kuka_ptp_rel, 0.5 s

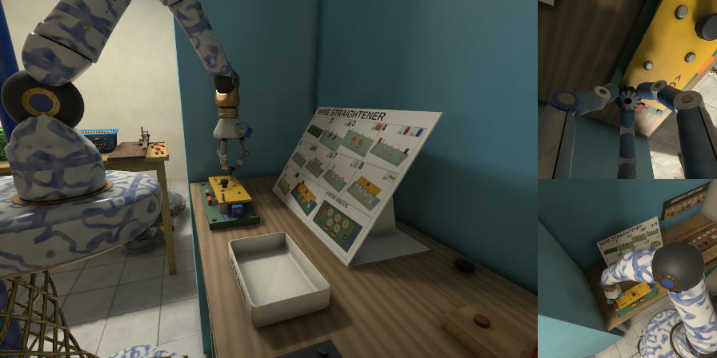R joints -14 27 16 115 -11 39 -139, 424 193 83, 1 0 -100, -100 6 -1, 23, tips 0 -19 146, 18 10 146, -17 10 146. Torso joints 536. Base. Camera 285 -586 280, 31 90 -29, 95 -32 1

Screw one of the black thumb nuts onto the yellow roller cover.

PTP_REL {A1 -0.25, A2 1.15, A3 -0.31, A4 0.07, A5 -0.54, A6 -1.18, A7 0.41}
GRIP(9.0)
SET_thumb({thumb_x 0.0, thumb_y -1.8, thumb_z 0.1})
SET_index({index_x 1.6, index_y 2.0, index_z 0.9})
SET_middle({middle_x -2.0, middle_y -0.2, middle_z 1.0})
